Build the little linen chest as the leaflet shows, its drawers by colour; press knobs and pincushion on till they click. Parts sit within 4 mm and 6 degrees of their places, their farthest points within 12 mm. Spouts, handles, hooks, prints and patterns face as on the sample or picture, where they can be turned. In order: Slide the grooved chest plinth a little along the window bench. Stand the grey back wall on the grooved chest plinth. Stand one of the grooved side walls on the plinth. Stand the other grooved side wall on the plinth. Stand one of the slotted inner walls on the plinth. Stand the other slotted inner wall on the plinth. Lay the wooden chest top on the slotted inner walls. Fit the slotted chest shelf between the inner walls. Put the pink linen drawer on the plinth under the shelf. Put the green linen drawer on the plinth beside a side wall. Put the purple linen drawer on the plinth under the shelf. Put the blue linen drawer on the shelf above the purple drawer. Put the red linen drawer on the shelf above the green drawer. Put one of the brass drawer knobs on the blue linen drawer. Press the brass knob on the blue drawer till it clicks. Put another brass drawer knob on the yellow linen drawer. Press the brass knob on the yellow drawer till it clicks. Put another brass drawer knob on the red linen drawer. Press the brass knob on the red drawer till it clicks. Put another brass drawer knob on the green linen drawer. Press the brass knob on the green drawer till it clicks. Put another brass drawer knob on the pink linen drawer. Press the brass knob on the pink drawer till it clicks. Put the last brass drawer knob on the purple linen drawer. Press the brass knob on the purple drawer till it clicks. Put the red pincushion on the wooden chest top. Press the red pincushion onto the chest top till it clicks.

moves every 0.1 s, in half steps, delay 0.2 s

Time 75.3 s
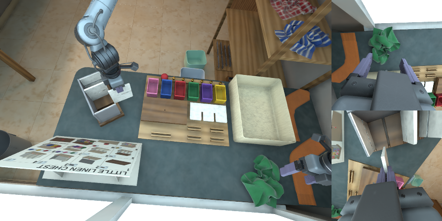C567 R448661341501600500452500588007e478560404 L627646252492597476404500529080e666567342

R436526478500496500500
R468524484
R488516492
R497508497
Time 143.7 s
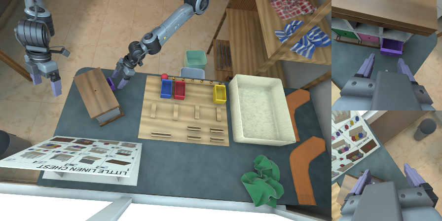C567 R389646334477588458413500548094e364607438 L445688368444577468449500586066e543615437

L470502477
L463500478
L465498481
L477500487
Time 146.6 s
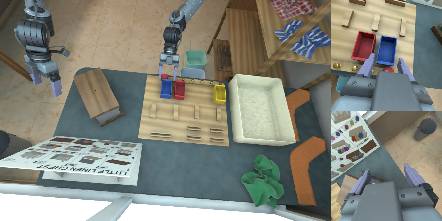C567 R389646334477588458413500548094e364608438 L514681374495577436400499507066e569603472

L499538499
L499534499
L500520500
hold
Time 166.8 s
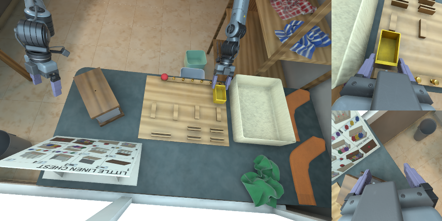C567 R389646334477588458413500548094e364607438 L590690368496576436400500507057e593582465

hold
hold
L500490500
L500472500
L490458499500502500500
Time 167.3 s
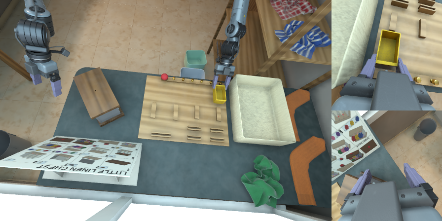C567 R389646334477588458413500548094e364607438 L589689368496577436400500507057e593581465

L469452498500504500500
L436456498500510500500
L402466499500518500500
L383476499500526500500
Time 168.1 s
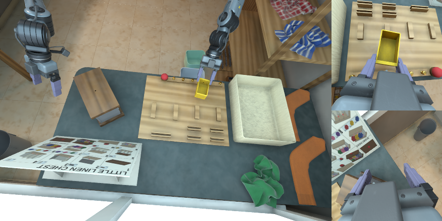C567 R389646334477588458413500548094e364607438 L552675367479577440406501534057e595578467

L376492501500530500500
L377492502500530500500e477538472
L376492501501532501500
L377494499501532501500
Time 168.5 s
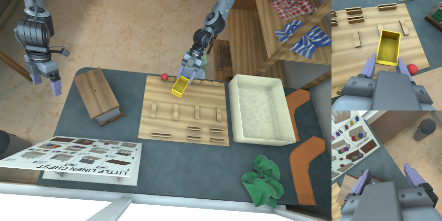C567 R389646334477588458413500548094e364607438 L524673368465577446416500555057e590586463

L376494501500530500500
L376496501500530500500
L377496499500530500500
L378496495500530500500
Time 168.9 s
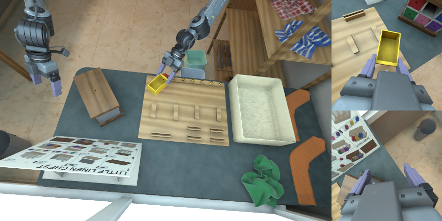C567 R389646334477588458413500548094e364607438 L500672368455577455430500571057e581597454

L378496495501528501500
L387498492501524501500
L402502485500516500500
L427504481500508500500
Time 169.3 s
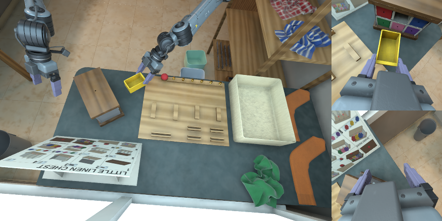C567 R389646334477588458413500548094e364607438 L474671366446577465446500584057e567607442

L453506483
L477506489
L491502495
L497500497
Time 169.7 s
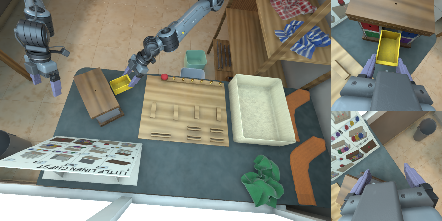C567 R389646334477588458413500548094e364607438 L462673362445577468449500586057e558610436

hold
hold
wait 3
L491500495
L481500488
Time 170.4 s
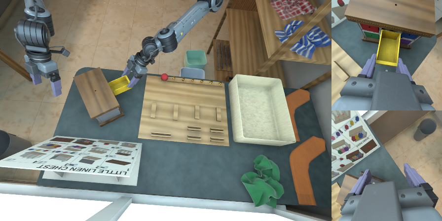C567 R389646334477588458413500548094e364608438 L461673362445577467449500586057e557610436

L471500481
L463500478
L454500473499500499500
L450500469
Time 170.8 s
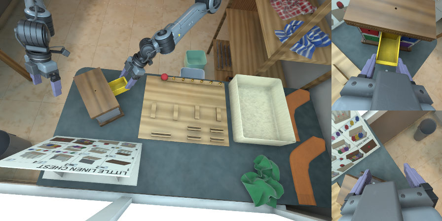C567 R389646334477588458413500548094e364607438 L457673359445577467449500586057e552612432

L454500473
L467498480e472498474
L484498491
hold
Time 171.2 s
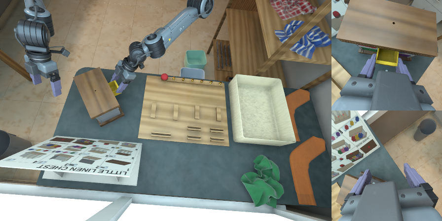C567 R389646334477588458413500548094e364607438 L446673353445577467449501586057e543612426

hold
L500500500
L499500499500500500509
hold
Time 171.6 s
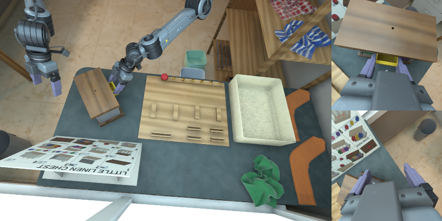C567 R389646334477588458413500548094e364607438 L445673353445577467449501586057e543612425

hold
hold
hold
hold
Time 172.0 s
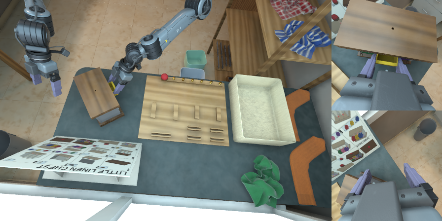C567 R389646334477588458413500548094e364607438 L445673352445577467449501586064e543612425

L504500501
L517502511
L529504519500500503500
L535506522
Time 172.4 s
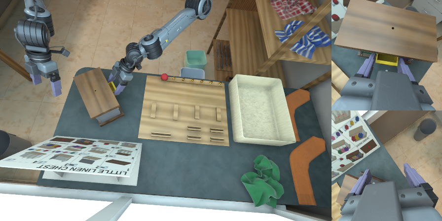C567 R389646334477588458413500548094e364607438 L448673354445577467449501586066e544612426

L533508515500500500500
L524510498
L515514484
L505510477
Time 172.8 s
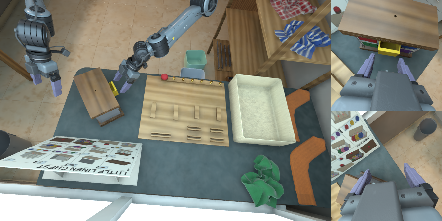C567 R389646334477588458413500548094e364607438 L454675355445576467449500586066e550612430

L492504476
L478502477
L467502477
L465500478
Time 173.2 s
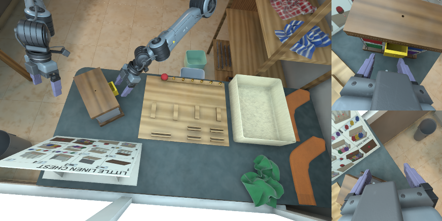C567 R389646334477588458413500548094e364607438 L451676350444576467449500586066e547611426

L471500481
L483500489
hold
L510500507
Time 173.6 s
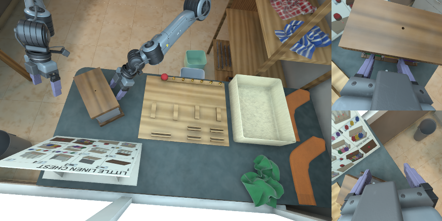C567 R389646334477588458413500548094e364607438 L446676347445576467449500586066e541612422

L527500518
L550502531504504493500
L566502543509510484500
L579498550512514476500
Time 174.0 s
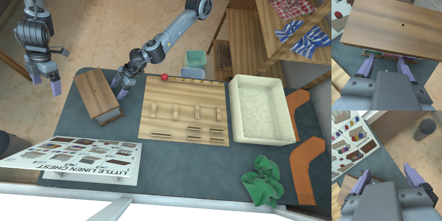C567 R389646334477588458413500548094e364607438 L452677351446578469450500587066e546611425

L587496557515518470500
L585500555515518470500e538482489
L572506546512516473500
L546516530509510481500
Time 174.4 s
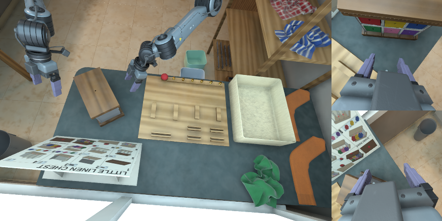C567 R389646334477588458413500548094e365607438 L470676363460590482461501592066e555608425

L520524516505504491500
L506518505501502496500
hold
hold
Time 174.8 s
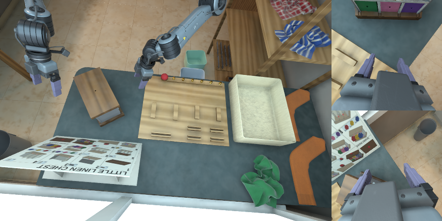C567 R389646334477588458413500548094e364607438 L476680367468594488466500594066e557607425

hold
hold
R500492500e500494500 L500492500e500492500
R500480500e500480500 L500480500e500480500
R500468500e500466500 L501468499e500466500
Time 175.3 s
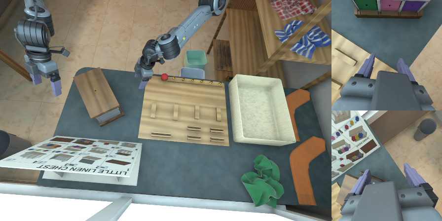C567 R389646334477588458413500548094e364607438 L476679367468594488466500594066e557607424

R500458500e500460500 L500458500e500460500
R500448500e499460499 L500448500e501458499
R500452500e500460497 L500452500e501460499
R499460499e500460500 L500458500e500460500
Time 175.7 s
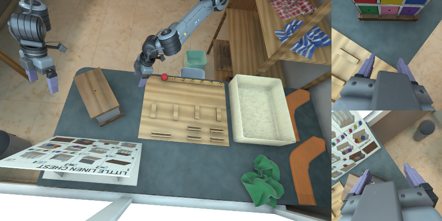C567 R389636334477588458412500548094e364599438 L476670367468594488466501594066e557599424

R500462500e500460500 L501462501e500460500
R500460500e500460500 L500462500e500460500
R500460500e500460500 L500462500e500460500
R500460500e500460500 L500458500e500460500
